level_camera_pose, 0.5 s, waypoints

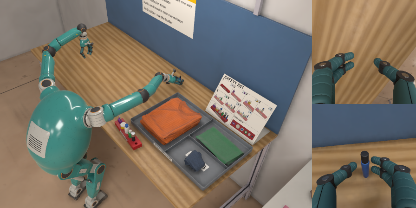R 178 1438 1843, 70 51 50, 58 0 -81, 30, tips 0 -24 145, 12 23 146, -12 23 146. L -567 1308 2012, -1 100 0, -50 0 -87, 42, tips 0 30 146, 12 -29 147, -12 -29 147. Base. Camera 1488, -1 68 74, 100 1 0
R544860711570551550558500419030t500500500i500500500m500500500 L358827753499600500450500413042t500500500i500500500m500500500 B500500500

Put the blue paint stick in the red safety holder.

R545860710570551550558500419030 Lt500499500
